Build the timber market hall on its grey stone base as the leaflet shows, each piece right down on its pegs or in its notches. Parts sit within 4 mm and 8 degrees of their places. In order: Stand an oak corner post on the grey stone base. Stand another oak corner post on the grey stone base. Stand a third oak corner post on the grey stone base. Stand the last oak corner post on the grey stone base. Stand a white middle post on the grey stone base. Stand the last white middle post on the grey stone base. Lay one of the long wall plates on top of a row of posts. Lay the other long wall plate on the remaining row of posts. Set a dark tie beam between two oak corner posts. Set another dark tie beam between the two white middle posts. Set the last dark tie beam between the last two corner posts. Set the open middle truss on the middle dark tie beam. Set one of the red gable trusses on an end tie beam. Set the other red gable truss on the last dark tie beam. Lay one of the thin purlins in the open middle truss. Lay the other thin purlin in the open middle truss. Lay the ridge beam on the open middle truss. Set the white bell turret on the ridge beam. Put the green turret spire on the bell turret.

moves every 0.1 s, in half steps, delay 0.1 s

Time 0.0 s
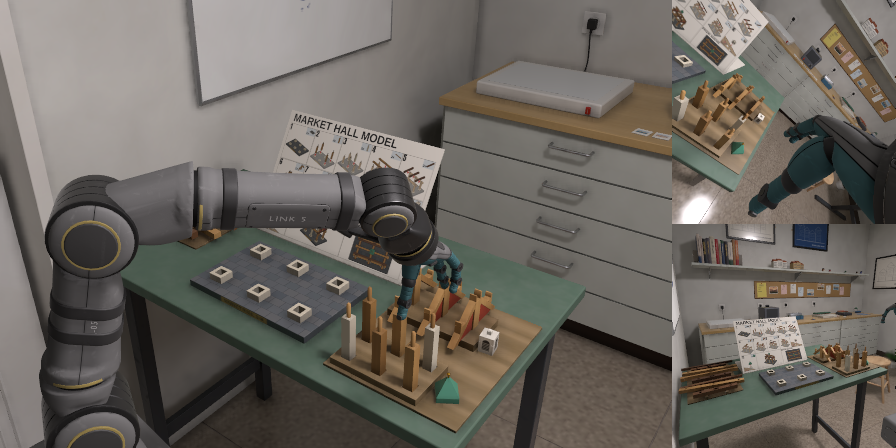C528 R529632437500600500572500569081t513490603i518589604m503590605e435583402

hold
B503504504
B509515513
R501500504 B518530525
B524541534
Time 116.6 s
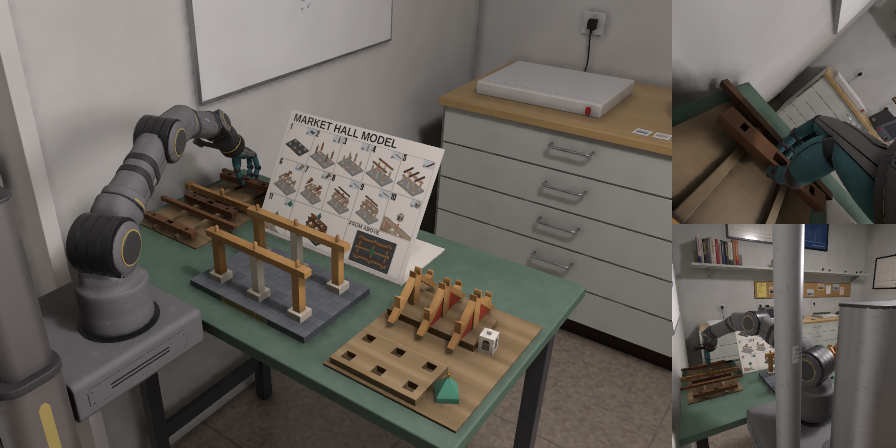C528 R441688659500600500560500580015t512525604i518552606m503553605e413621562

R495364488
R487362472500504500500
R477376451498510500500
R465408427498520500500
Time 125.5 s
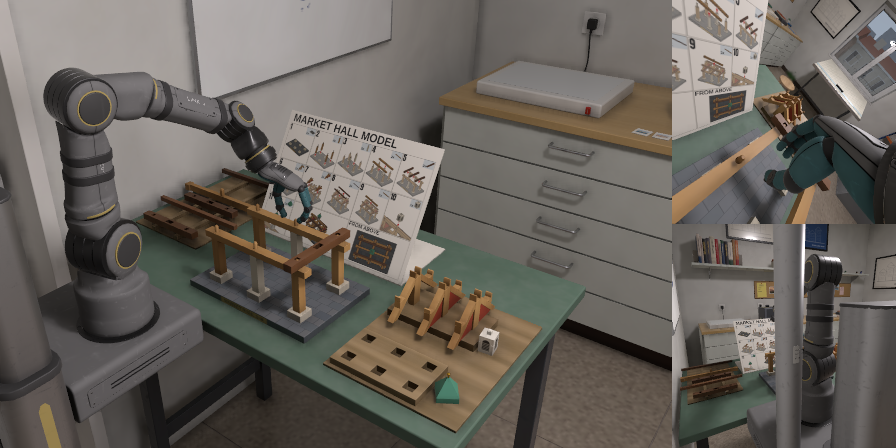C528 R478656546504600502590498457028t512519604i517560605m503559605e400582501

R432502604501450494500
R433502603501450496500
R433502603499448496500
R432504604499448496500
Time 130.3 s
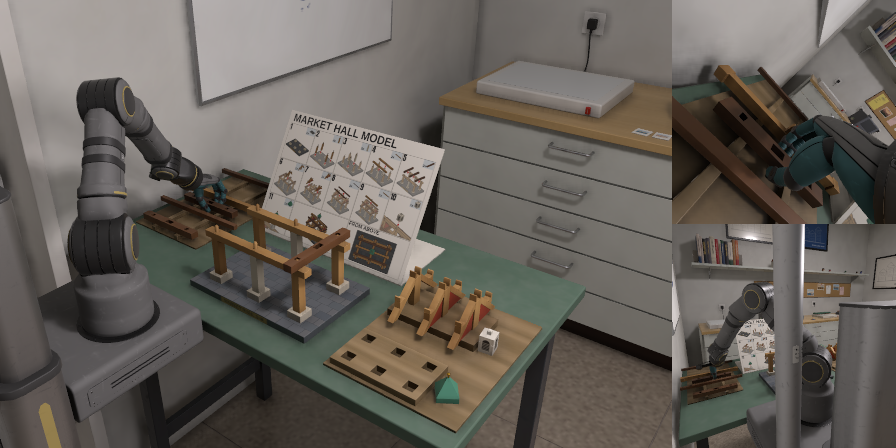C528 R422694631510599512561484578021t513523604i517557605m503556605e395598547

Rt500498501i500497501m500501500
Rt500502499i501500500m500499499
Rt501508498i500497499m500497499
Rt501513496i500495498m500495498
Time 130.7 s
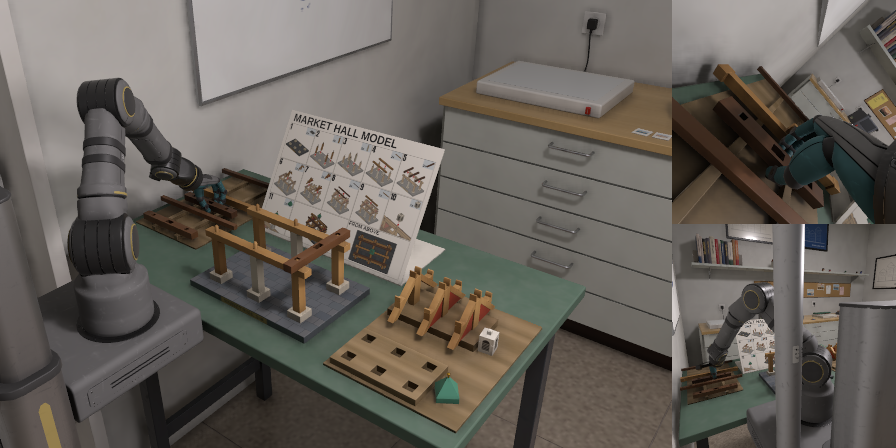C528 R422694631510599512562484577019t513523605i518554606m503555605e395598547

R502496499t501513496i499493498
R502484499m500495498
R502466499i500493498
R503438497
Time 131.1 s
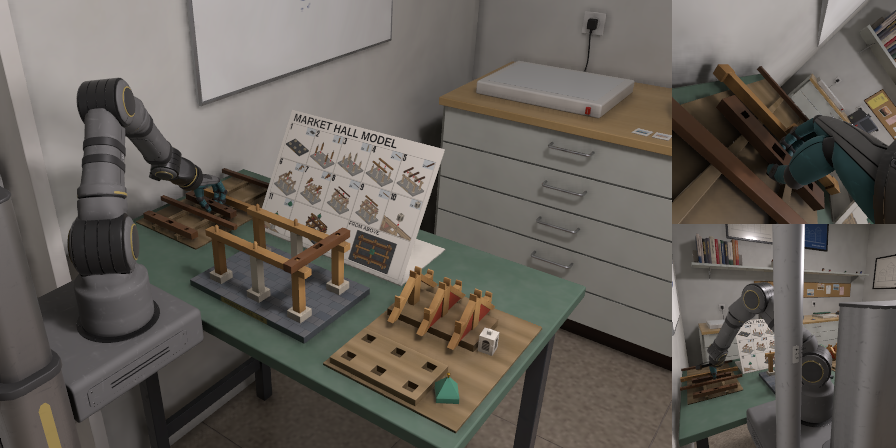C528 R422694631510599512562484577016t513526604i517554605m503554605e395598547

R504412491
R515388473500504500500
R525380451500510500500
R536390431500522500500
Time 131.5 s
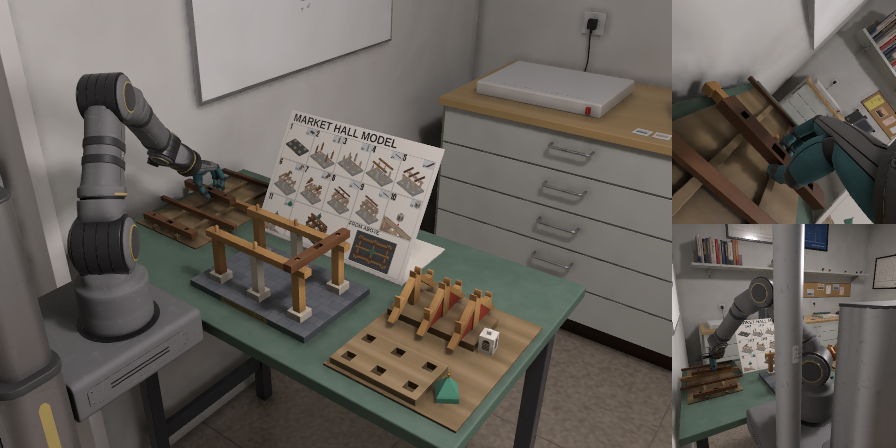C528 R422682630510599512562484577016t513526604i518554605m503554605e397593540

R542410418500536500500
R545434412500546502500
R548450409500552502500
R549462405500554502500
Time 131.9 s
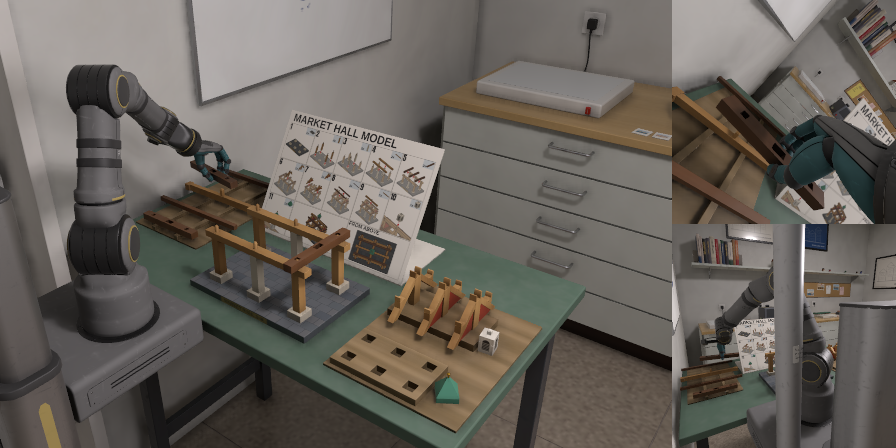C528 R428666619512599511573484567015t513526604i518554605m503554605e399586526

R551470404500554500500
R552478402498556500500
R552482402498556500500
R552484402498556500500
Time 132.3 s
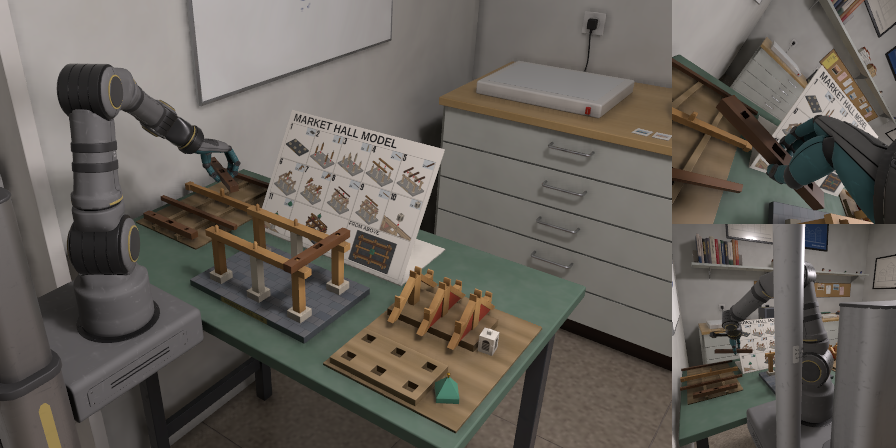C528 R436661604514599508589484543015t513526604i518554605m503554605e399583517

R552486402500556500500
R552486402500556500500
R554488402500556500500
R554486402500556500500
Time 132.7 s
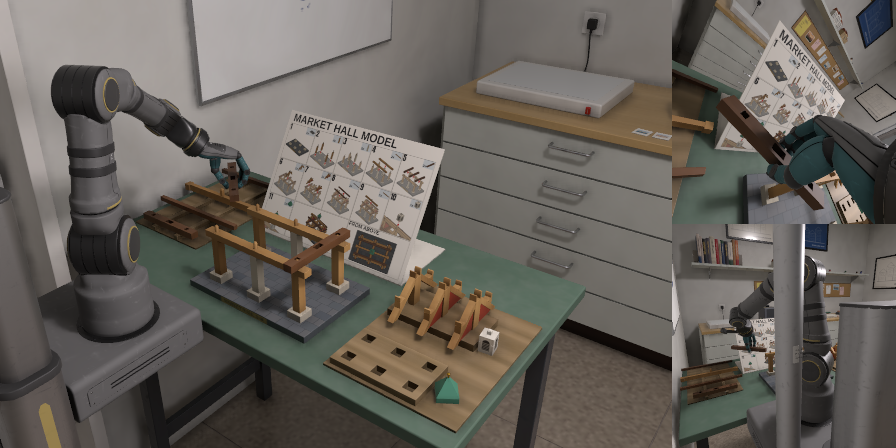C528 R443659589515599504598484516015t513526604i518554605m503554605e399582511

R554486402500554500500
R554486402498554500500
R554486402498554500500
R551488404498556500500
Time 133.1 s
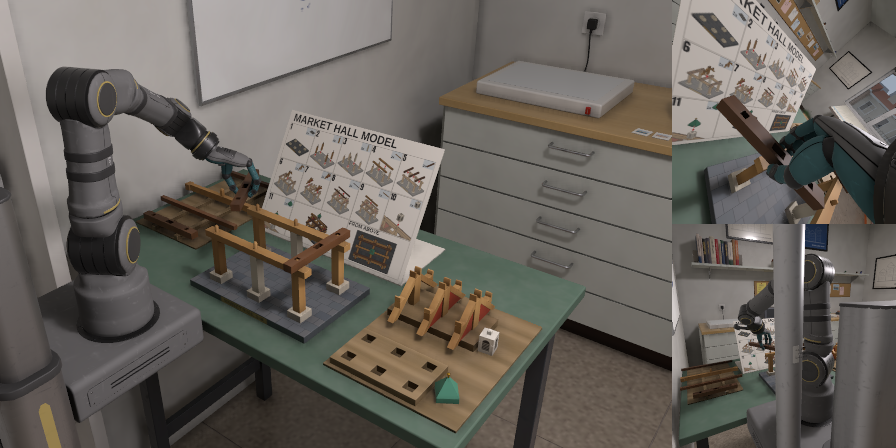C528 R451657573515599500598485487015t513526604i518554605m503554605e400582505

R551486404500556500500
R551486404500556500500
R552488402500552500500
R551496404498546500500
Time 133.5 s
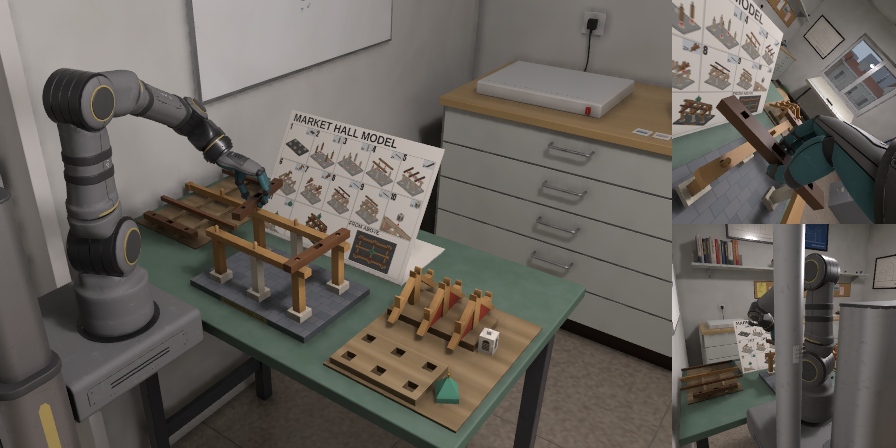C528 R459655558514599495590485458015t513526604i518554605m503554605e400582502

R547508411498536500500
R535520435500524500500t500511497i499492498m501495499
R523526458
R511524480500506500500
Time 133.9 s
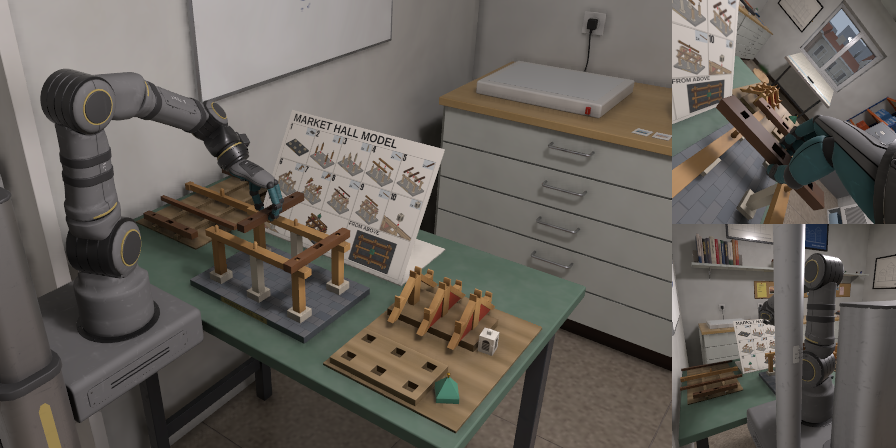C528 R466655544513599492579485440016t513526604i518554605m503554605e400582501

R506516491
R503510497
hold
hold
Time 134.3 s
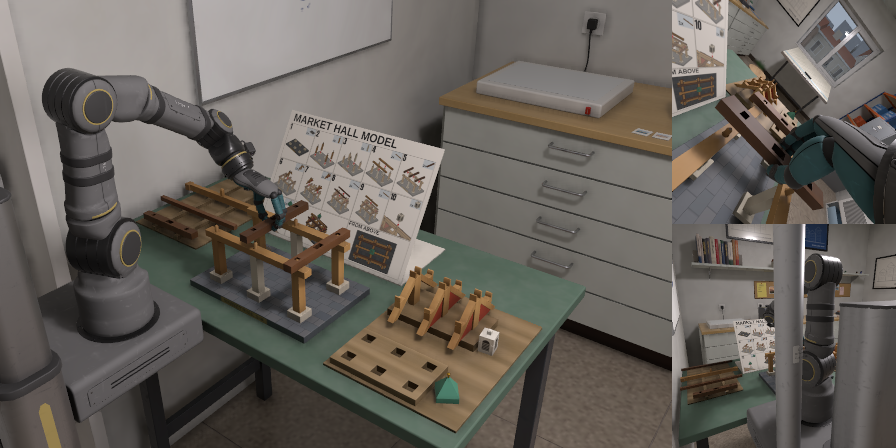C528 R468658541513599491577485438016t513525604i517553605m504553606e400582501

hold
R502500500
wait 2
R502504500500496502500
R502510500499494504500
R502514500
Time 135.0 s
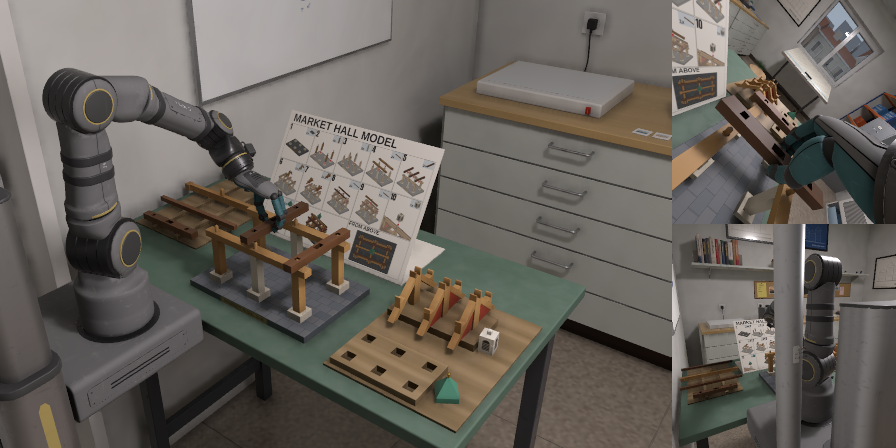C528 R468659541512599491577485439016t513525604i517553605m504553606e400582502

R502514500497496503500
R502514500
R502514500
R502512500
